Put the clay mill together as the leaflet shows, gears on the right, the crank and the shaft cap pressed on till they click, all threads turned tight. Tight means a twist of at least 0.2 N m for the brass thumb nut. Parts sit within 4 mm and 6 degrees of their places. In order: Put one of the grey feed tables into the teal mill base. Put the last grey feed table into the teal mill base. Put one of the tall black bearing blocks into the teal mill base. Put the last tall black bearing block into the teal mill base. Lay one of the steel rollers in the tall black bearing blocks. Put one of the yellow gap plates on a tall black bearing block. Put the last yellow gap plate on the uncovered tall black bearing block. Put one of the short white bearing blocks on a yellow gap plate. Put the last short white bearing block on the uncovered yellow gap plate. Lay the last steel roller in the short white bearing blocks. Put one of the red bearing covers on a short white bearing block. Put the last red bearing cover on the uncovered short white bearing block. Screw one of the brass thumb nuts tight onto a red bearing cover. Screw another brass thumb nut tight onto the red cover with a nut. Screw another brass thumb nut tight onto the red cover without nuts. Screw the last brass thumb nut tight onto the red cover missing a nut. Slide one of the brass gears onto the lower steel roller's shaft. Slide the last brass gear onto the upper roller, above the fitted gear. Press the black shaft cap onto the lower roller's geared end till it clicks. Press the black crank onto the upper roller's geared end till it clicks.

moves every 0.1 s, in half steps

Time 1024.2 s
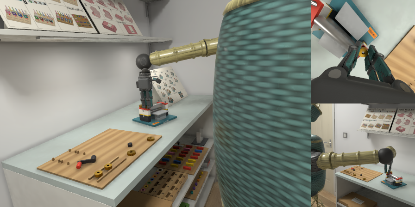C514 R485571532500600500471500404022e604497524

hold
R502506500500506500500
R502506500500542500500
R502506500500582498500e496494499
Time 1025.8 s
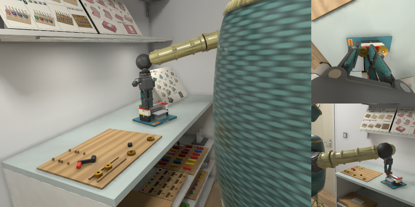C514 R485571532499600500467500594022e602488522

R502506499500604500500e497488497
R502506499500604500500
R502506499500606500500e495488497
R502506499498604500500
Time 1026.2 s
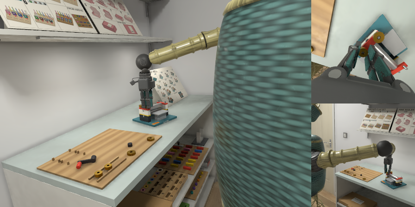C514 R485571532499600501542500591022e601484521

R502506499498604500500e493486496
R502506500500604500500
R502506500500606500500e493484494
R502506500498606500500
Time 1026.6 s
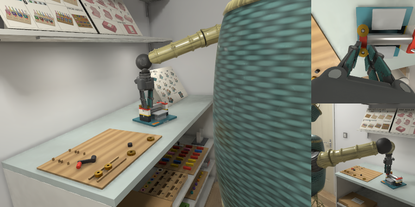C514 R485571532500600501593500536022e600480520

R504506501498606500500e493484494
R504506501498604500500
R504506501500604500500e491482494
R504506501500606498500
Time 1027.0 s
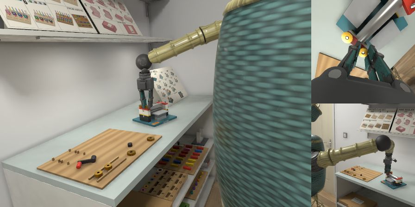C514 R485571532500600500592500461022e598475518

R504506501499608498500e490478491
R504506501500610498500e490478491
R504506501500610500500
R504506501498592500510e488478489
